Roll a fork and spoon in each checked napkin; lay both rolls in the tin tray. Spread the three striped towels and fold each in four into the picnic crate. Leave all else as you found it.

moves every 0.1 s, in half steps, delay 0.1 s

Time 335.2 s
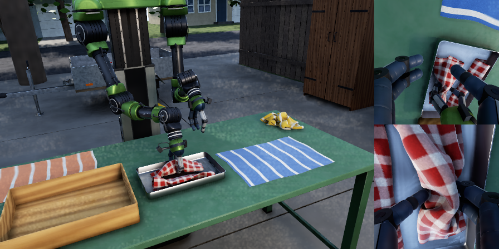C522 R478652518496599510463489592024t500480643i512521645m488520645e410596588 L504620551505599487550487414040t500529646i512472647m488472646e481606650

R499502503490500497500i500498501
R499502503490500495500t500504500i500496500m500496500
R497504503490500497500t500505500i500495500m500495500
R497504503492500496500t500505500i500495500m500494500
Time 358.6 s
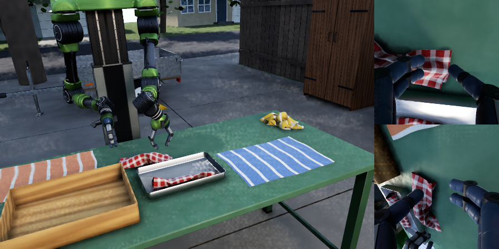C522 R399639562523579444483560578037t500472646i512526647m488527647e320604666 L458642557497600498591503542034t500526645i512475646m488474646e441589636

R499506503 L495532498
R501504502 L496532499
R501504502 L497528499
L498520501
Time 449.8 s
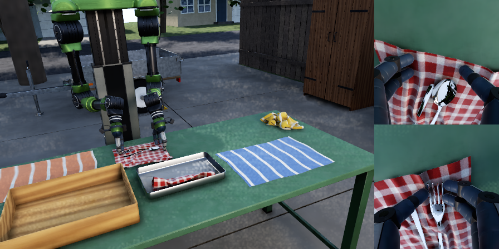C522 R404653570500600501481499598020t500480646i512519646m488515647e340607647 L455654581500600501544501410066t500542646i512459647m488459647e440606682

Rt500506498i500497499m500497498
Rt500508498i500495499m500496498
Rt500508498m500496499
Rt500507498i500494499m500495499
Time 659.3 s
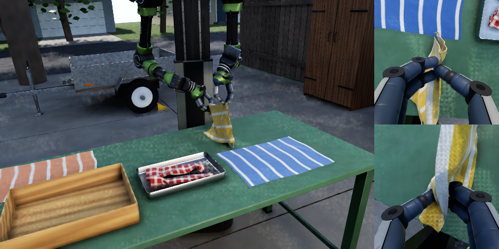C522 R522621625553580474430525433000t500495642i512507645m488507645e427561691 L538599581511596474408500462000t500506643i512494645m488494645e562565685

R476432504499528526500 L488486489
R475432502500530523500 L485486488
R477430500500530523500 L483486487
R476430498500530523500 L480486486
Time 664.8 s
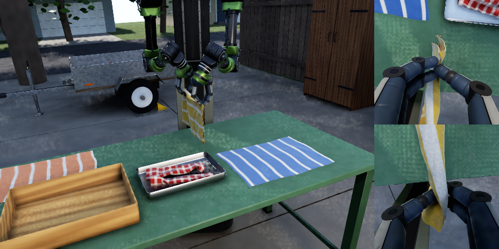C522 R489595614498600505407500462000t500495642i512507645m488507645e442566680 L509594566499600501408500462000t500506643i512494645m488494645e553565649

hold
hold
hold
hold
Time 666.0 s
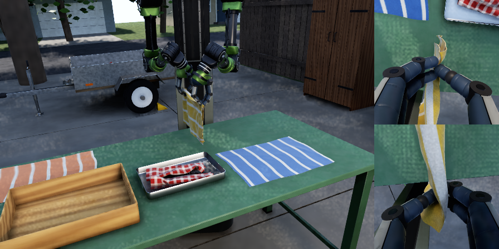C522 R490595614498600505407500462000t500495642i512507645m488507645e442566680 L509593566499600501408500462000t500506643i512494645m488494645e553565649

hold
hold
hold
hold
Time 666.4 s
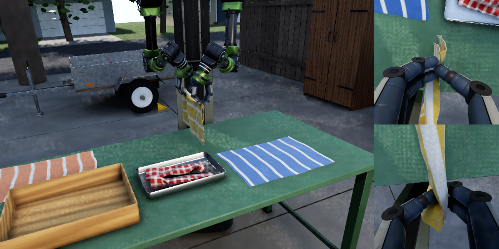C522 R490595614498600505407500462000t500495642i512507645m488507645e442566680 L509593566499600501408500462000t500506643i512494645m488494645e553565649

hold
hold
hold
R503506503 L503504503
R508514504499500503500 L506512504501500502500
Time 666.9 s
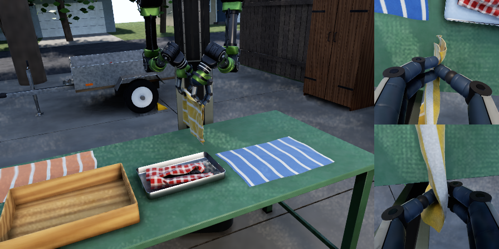C522 R490595614498600505407500462000t500495642i512507645m488507645e442566680 L509593566499600501408500462000t500506643i512494645m488494645e553565649

R513528506498500505500 L513528508500500506500
R520542508496500508500 L520540510499500509500
R530554513495500510500 L531552515498500511500
R540558518493500511500 L540556518498500513500
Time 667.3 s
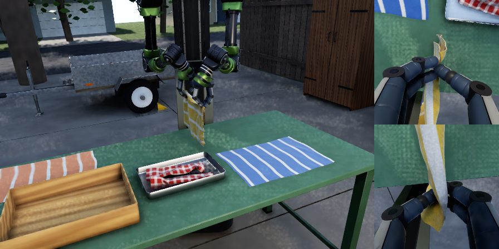C522 R491599614496600504407498462000t500495642i512507645m488507645e441566680 L511597566497600501408498462000t500506643i512494645m488494645e554566651

R548560521491500512500 L548558521499500515500
R553558524489498512500 L555556523500502517500
R556556527488498513500 L558556526500502517500
R559554528487498511500 L562554527500502517500
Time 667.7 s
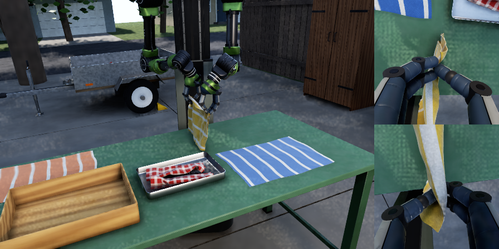C522 R498609617489599500408489463000t500495642i512507645m488507645e438566679 L518607569488599501408490462000t500506643i512494645m488494645e557567659

R559552528485498512500 L562554527498500518500
R558552526482498510500 L561554527498500520500
R558552526481498511500 L561552527498500520500
R556552527481498511500 L561552527498502520500
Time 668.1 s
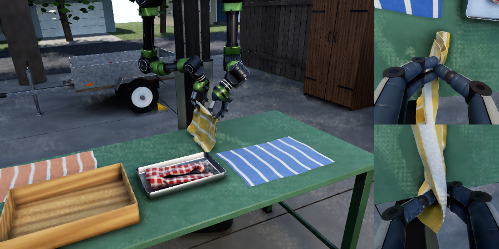C522 R508618621481598492410479463000t500495642i512507645m488507645e437566675 L528616573478598500409480463000t500506643i512494645m488494645e559567666

R556552527478496510500 L560552526498502520500
R557550529478494510500 L560554526498502520500
R557550529478494510500 L560554526498502518500
R557550529478494510500 L561552527498502518500
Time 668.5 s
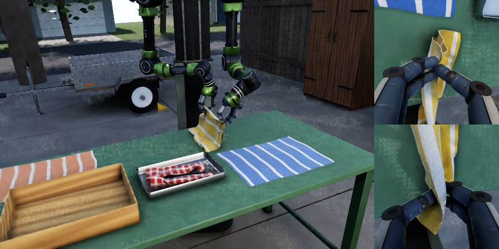C522 R517627624474595480412469464000t500495642i512507645m488507645e440567670 L537625577466594500412469464000t500505643i512494645m488494645e558567668

R554550528480494509500 L561552527498502518500
R554548528480494509500 L559552528498502518500
R554548528480494509500 L558552526497502516500
R554548528482492509500 L560552526497502516500
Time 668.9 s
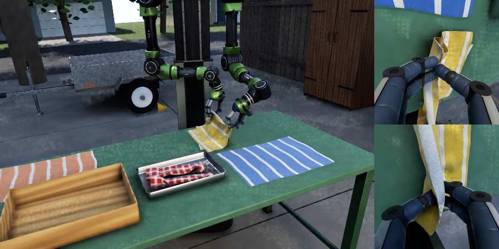C522 R526635628469590468416459466000t500495642i512507645m488507645e447567666 L547633581456590499416459465000t500505643i512494645m488494645e559567666

R556550527482492509500 L561554527496502514500
R556552527483492506500 L562556527496500512500
R554552526485492505500 L558556526495500510500
R547548524486494503500 L550550523496500508500
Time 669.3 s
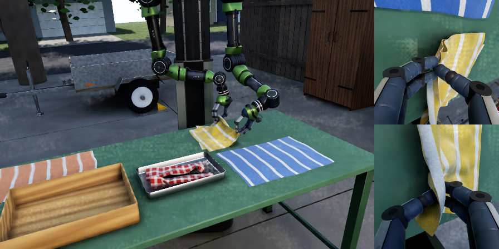C522 R536643632466584457420450467000t500495642i512507645m488507645e458567664 L557642585448585498420450467000t500505643i512494645m488494645e562567661

R534538518 L536538517
R519528512496498499500 L521528512
R509518507 L509518507
R501512504 L504512505
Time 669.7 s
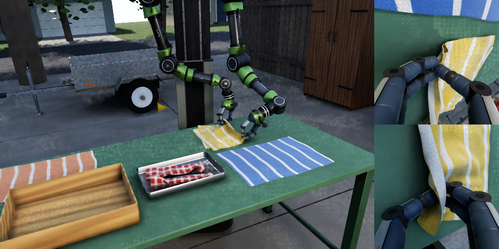C522 R543650635466580451421447468000t500495642i512507645m488507645e468565664 L565650588445583496422447468000t500505643i512494645m488494645e566566655

hold
R501502502
hold
hold
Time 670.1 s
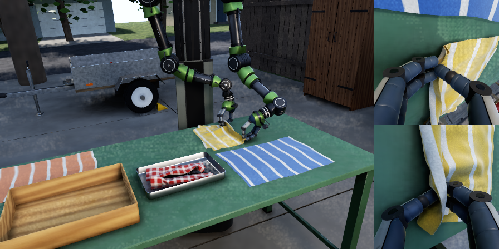C522 R543652635466580451421447468000t500495642i512507645m488507645e469565664 L565651588445584496422447468000t500505643i512494645m488494645e567566654

hold
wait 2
R496500501
R494500502 L497498503
hold
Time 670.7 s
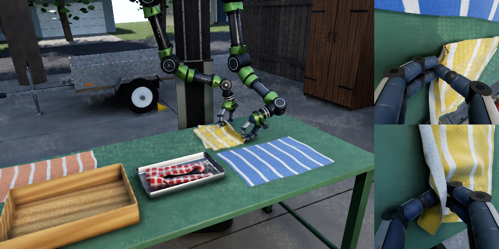C522 R543652635466580451421447468000t500495642i512507645m488507645e469565664 L565651588445584496421447468000t500505643i512494645m488494645e567566654

hold
L496498501
hold
hold
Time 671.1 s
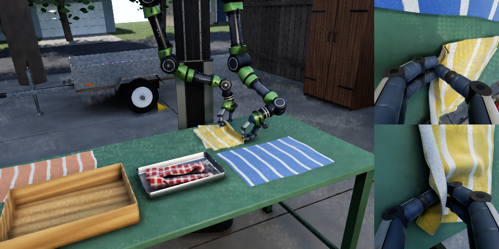C522 R543652635466580451421447468000t500495642i512507645m488507645e468565664 L565651589445584496421447468000t500505643i512494645m488494645e567566654

hold
R499496503t500507497i500492497m500492497 Lt500494497i500506497m500506497
Rt500499500i500498499m500498499 L499496503t500500499i500501499m500500499
R501494502t500491503i500506501m500506501 L501494502t500508502i500493501m500493501
R501494502t500489503i500507501m500507501 L501492502t500510503i500492502m500492502
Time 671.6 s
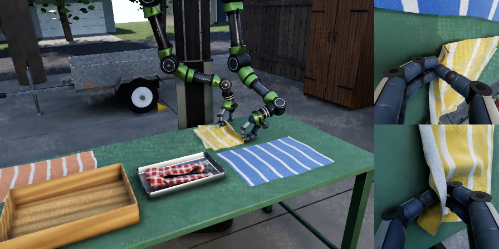C522 R543652635466580451421447468000t500494642i512508645m488507645e468565664 L565651589445584496421447468000t500506642i512493645m488494645e567566654

R501494504t500486503i500512502m500512502 Lt500513503i500489502m500488502
R501494504t500493501i500506501m500506501 L499496503t500507502i500494501m500493501
Rt500495500i500505500m500505500 L499496503t500504500i500495500m500495500
Rt500498500i500502500 Li500498500
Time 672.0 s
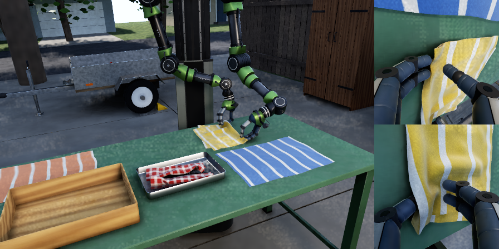C522 R543651636466580451421447468019t500481645i512517647m488517647e468565664 L565651589445584496421447468017t500518646i512484647m488483647e567566655

Rm500502500 L499498503t500501500
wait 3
R501500502 L499498503
R505500502 L503498503
R520498510501500496500 L514498510501500497500
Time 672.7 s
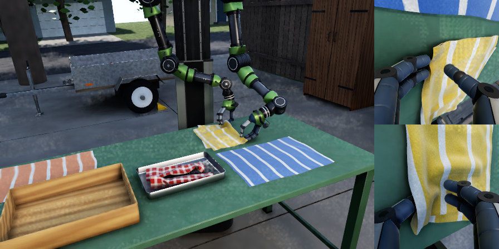C522 R543651636466580451421447468022t500480645i512519647m488519647e469565664 L565650589445584496421447468020t500519646i512482647m488482646e567566655

R536496517503498490500 L526496514502500493500
R543494521505498483500 L533494516505500490500
R537490521505498479500 L530490513506500487500
R517474517505498473500 L517478507509502488500
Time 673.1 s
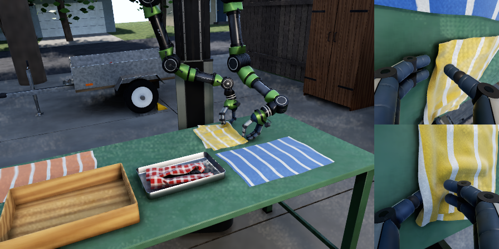C522 R548651638470582452420451467022t500480645i512519647m488519647e471564664 L569650590448585497420450467020t500519646i512482647m488482646e567566655

R494458513505498471500 L501464497511504488500
R475446507506498470500 L490454491510502486500
R463446503508498469500 L481450488509502484500
R455452499512500473500 L474454486508500480500
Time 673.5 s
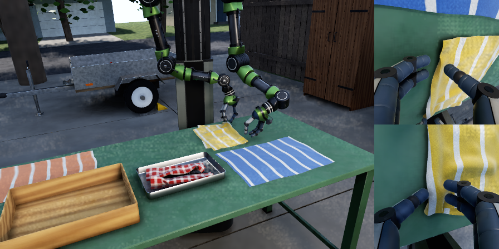C522 R550645640483587454413465465022t500480645i512519647m488519647e461566665 L571646590454589502416457466020t500519646i512482647m488482646e565566658

R447458495515502476500 L462458484505498479500
R442464491518502479500 L452462479502498476500
R434470487519502483500 L441466476500496475500
R431476486521502486500 L436472476497496473500
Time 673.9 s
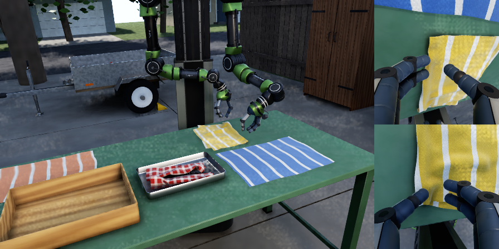C522 R543638639497592462409481463022t500480645i512519647m488519647e445567666 L566639588465593506412469464020t500519646i512482647m488482646e561567662

R435482485519502489500 L437476478495496474500
R454488491514502493500 L455484486495498480500
L476490492
R494498500
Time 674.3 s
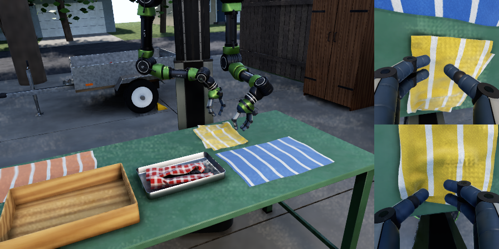C522 R532635637503596472408492462022t500480645i512519647m488519647e433566670 L557635584479598504409482463020t500519646i512482647m488482646e558567668

hold
hold
hold
hold
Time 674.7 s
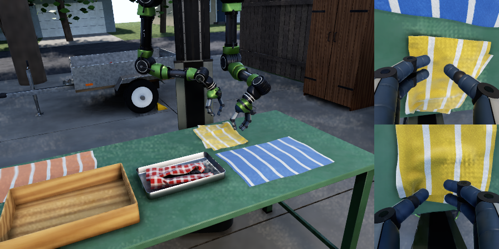C522 R532635637503596473408493462022t500480645i512519647m488519647e432566671 L556635583480598503409483463020t500519646i512482647m488482646e558567669

R491500499503492501500i500501500 L491498499499500498500i500499500
R482500496503484503500t500499500i500502500m500501500 L481498494499500496500t500502500i500498500m500498500
R471500491506474504500 L469500485497500492500
R462500488508466506500t500498500i500502500m500502500 L460500482499500490500t500502500i500498500m500498500
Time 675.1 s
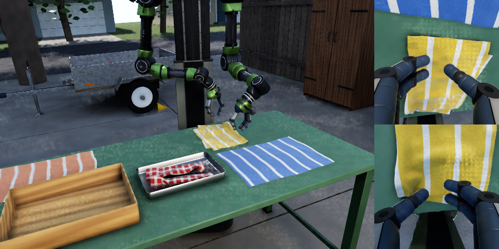C522 R531635636504597474409493459022t500480645i512519647m488519647e432565671 L555635583481598503409484463021t500520646i512482647m488482646e558567669

R457502487508460506500 L456500477498498488500
R457502486508458506500m500502500 L454500478498498488500t500502500i500498500m500498500
R459502487508458506500t500499500i500501500 L454502478498498488500t500501500
R459502487509456507500t500499500 L457502479497500491500t500501500
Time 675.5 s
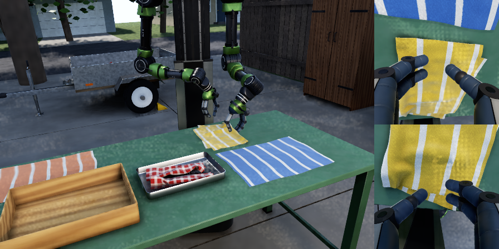C522 R524635634506598480420492441026t500478645i512521647m488521647e431565674 L549635579487599502408489462025t500522646i512480647m488479647e558567668

R459504487509456507500 L457504481497500492500t500501500i500499500
R461504486508456510500 L460504482497500492500
R461506486508458510500 L462506484498500494500
R461510486508458510500t500499500i500501500m500501500 L462508484498500494500i500499500m500499500
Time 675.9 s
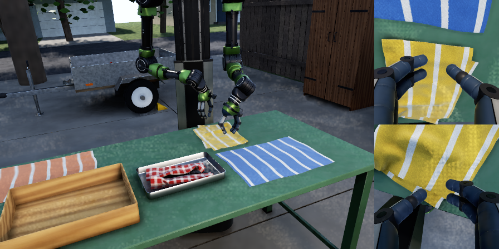C522 R517636632506599486437493423028t500477646i512522647m488522647e434565676 L542636576493600501408494462028t500523646i512478647m488478647e559567667

R461514486508458510500 L465512485498500494500
R461516486507456508500 L465516485498500494500
R464520487507456508500 L468520486498500494500
R462522488509456507500 L468522486499500496500t500501500
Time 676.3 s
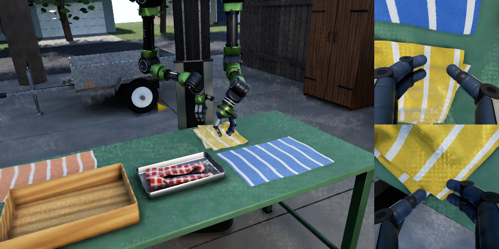C522 R511638629504600491458494409029t500476646i512522647m488522647e438566675 L536638573497600501407497462029t500523646i512478647m488478647e559567664

R464526487509458507500 L468524486499500496500
R466528489509458507500 L470526487499500496500
R471524491508464506500 L476524492
R478518493506472504500 L481520494
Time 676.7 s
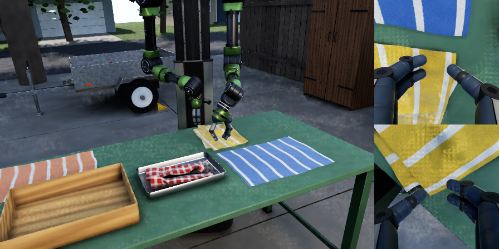C522 R505642627502600497482498402029t500476646i512523647m488523647e442567672 L531642570499600500407500462030t500524646i512477647m488477647e558567660

R486512496503484503500 L489512498
R494506500501492502500
hold
hold
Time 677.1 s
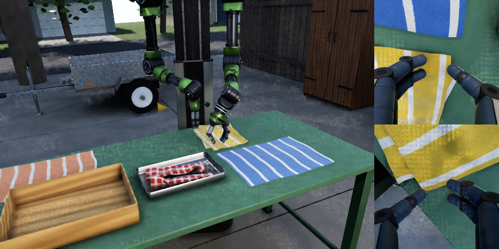C522 R502645626500600500495500400029t500476646i512523647m488523647e444567670 L528645569500600500407500462030t500524646i512477647m488477647e557567658

hold
hold
hold
R502500499 L503500501
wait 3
